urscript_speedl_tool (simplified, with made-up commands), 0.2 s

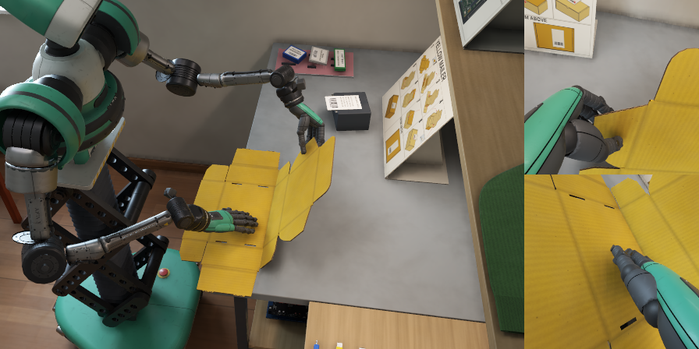R -125 1215 998, 4 100 2, 83 -4 56, 30, tips 55 104 75, 27 144 96, 2 153 102, -18 145 97, -39 120 88. L 122 1061 1195, -15 73 -66, -93 -34 -16, 7, tips 14 -37 125, 21 -65 124, 4 -54 126, -12 -55 121, -27 -58 109. Base. Camera 2000, -1 70 72, 100 1 0

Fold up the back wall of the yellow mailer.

right: speedl(in_tool([0.000, 0.000, 0.000, 0.00, 0.00, 0.00]), a=5)
right: rq_move(215)
right: set_thumb([0.000, 0.000, 0.000])
right: set_index([0.000, 0.000, 0.000])
right: set_middle([0.005, 0.000, 0.000])
right: set_ring([0.000, 0.000, 0.000])
right: set_little([0.000, 0.000, 0.000])
left: speedl(in_tool([-0.001, -0.030, -0.014, 0.10, -0.01, 0.00]), a=5)
left: rq_move(227)
left: set_thumb([0.000, 0.012, 0.001])
left: set_index([0.000, -0.013, 0.000])
left: set_middle([0.000, -0.011, -0.004])
left: set_ring([0.000, -0.013, 0.001])
left: set_little([0.001, -0.009, 0.000])
set_base([0.000, 0.000, 0.00])
